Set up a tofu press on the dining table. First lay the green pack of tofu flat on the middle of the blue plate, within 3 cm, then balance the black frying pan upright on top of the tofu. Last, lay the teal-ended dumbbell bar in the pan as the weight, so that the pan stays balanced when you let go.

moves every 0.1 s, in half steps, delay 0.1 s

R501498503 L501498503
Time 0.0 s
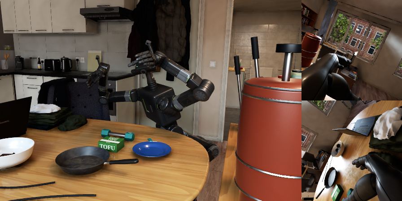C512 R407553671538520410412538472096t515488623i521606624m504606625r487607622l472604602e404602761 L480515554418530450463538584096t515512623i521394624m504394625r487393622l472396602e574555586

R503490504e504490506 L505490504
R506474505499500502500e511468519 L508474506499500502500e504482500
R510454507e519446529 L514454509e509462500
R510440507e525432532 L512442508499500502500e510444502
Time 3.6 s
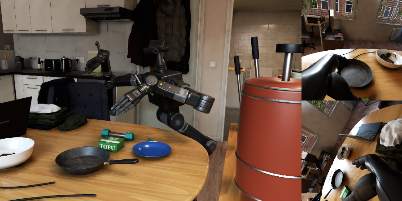C512 R407528671537520409412538472096t515488623i521606624m504606625r487607622l472604602e417569773 L458576555430571503518513598096t515512623i521394624m504394625r487393622l472396602e572570575

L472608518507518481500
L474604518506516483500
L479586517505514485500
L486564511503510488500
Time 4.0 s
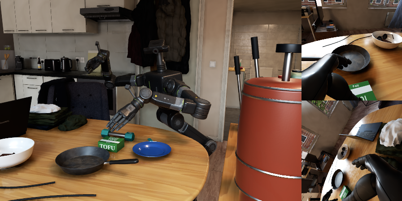C512 R407528671537520409412538472096t515488623i521606624m504606625r487607622l472604602e417569773 L453598558440579514530506595096t515512623i521394624m504394625r487393622l472396602e568578575

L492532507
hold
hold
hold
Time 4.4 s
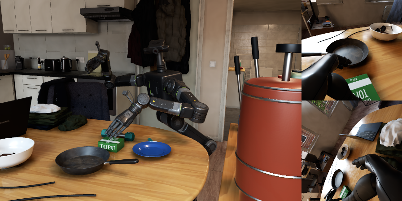C512 R407528671537520409412538472096t515488623i521606624m504606625r487607622l472604602e417569773 L452605559444581517534504594096t515512623i521394624m504394625r487393622l472396602e565583575

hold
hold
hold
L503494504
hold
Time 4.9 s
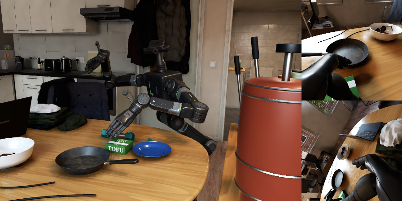C512 R407528671537520409412538472096t515488623i521606624m504606625r487607622l472604602e417569773 L452605559444581517533504594096t515512623i521394624m504394625r487393622l472396602e565583575

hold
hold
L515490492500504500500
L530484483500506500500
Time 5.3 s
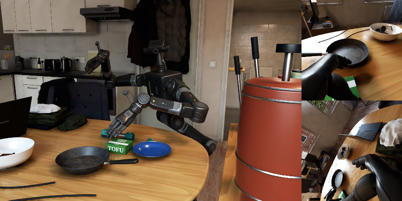C512 R407528671537520409412538472096t515488623i521606624m504606625r487607622l472604602e417569773 L452604559444581517534504594096t515512623i521394624m504394625r487393622l472396602e566583575

L540488477500508500500e550372497
L539496479500508500500e538322505
L537502478500508500500e519330511
L536506480500504500500e512384517
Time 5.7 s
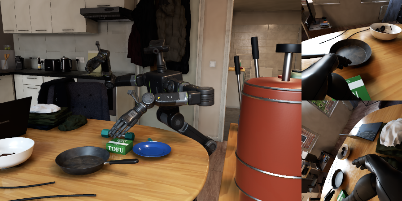C512 R407528671537520409412538472096t515488623i521606624m504606625r487607622l472604602e417569773 L459603555445581520539504592096t515512623i521394624m504394625r487393622l472396602e573561575

L529510485501504498500e507442512
L517506492e504476506
hold
hold
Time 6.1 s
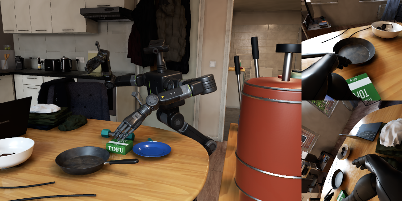C512 R407528671537520409412538472096t515488623i521606624m504606625r487607622l472604602e417569773 L464605552446581522541503591096t515512623i521394624m504394625r487393622l472396602e575545577

hold
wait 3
L500498504
hold
hold
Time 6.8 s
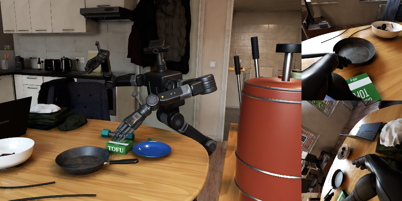C512 R407528671537520409412538472096t515488623i521606624m504606625r487607622l472604602e417569773 L464605552446581521541503591096t515512623i521394624m504394625r487393622l472396602e575545577

hold
L497516505499498502500
L492538507499496502500
L491556509
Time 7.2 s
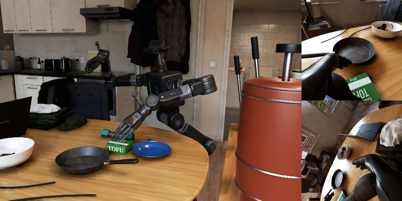C512 R407528671537520409412538472096t515488623i521606624m504606625r487607622l472604602e417569773 L463606552445581521541503591096t515512623i521394624m504394625r487393622l472396602e575547577

L490556506499496502500
L496552505500496500500
L496544505
L498536504
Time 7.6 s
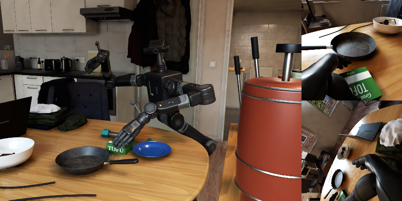C512 R407528670537520409412538472096t515488623i521606624m504606625r487607622l472604602e417569773 L461617553444581520538504592096t515512623i521394624m504394625r487393622l472396602e574560575

L498532504
L499520502
Lt498496501
Lt497495502
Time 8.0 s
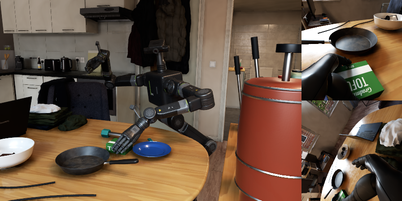C512 R407528671537520409412538472096t515488623i521606624m504606625r487607622l472604602e417569773 L461623554445581520538503592096t517516622i521394624m504394625r487393622l472395602e573566575

Li500502501m500503500r500503500
R501498503 Lt498497501i500508501m500508500r500508500
Li500511501m500512500r500512500
Lt499491503i500505501m500501500r500505500
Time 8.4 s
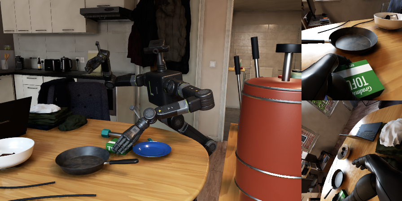C512 R407528671537520409412538472096t515488623i521606624m504606625r487607622l472604602e417569773 L461624554445581520538503593096t517516622i521400625m504399625r488399622l472395602e573566575

Lt499474506i500504502m500501501l500502501
Lt499458505i499511503m500503501l500503502
L500498500t499456503i499519503m500508500
L500486500t498461502i499525504m500508500r500508501l502504502
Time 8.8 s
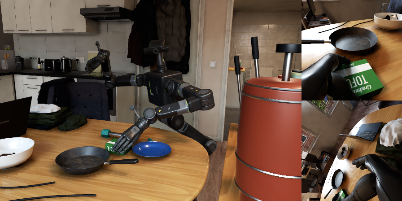C512 R407528671537520409412538472096t515488623i521606624m504606625r487607622l472604602e417569773 L461624554445581520538503592093t518507625i521396625m504401626r487401621l471394602e573566575

L500470500t497465501
L499450502
L500438504t497467501m501508500
L500438504
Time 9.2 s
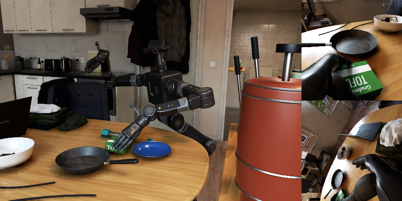C512 R407528670537520409412538472096t515488623i521606624m504606625r487607622l472604602e417569773 L461618553445581520538503593087t517503625i522399626m503402626r487402622l470396602e573563575

L502448501
L502466501
hold
Lt498467501r501508501l504503502
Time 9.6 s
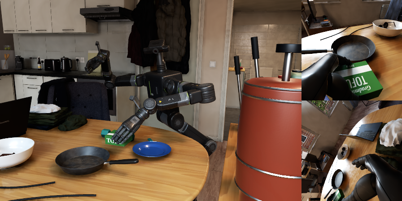C512 R407528671537520409412538472096t515488623i521606624m504606625r487607622l472604602e417569773 L461610554445581520538503593087t516503625i522400626m504402626r487403622l470396602e574557575

hold
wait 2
L497496505499502502500t499468502i498521503r501507500l505505503
L492494512499504502500
L487494518500506500500
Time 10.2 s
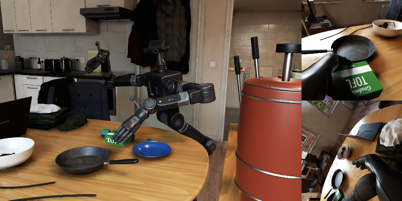C512 R407528671537520409412538472096t515488623i521606624m504606625r487607622l472604602e417569773 L461610554444581520538504592087t516504625i522401626m504403626r487403622l470396602e574557575

L482490525500508500500r500505501l504504502
L480488528499508502500e490560498
L478486532499510502500e493576501
L484484534499512502500i498521503r501507501e493582506
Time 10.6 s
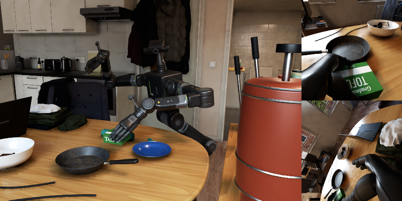C512 R407528671537520409412538472096t515488623i521606624m504606625r487607622l472604602e417569773 L457609558445580522543504590088t516505625i522401626m504403626r487403622l471396602e573565575

L491478529499514502500e496574509
L505480518497510501500e503562512
L520486505499506502500e509558518
L530488497499502502500e518560524
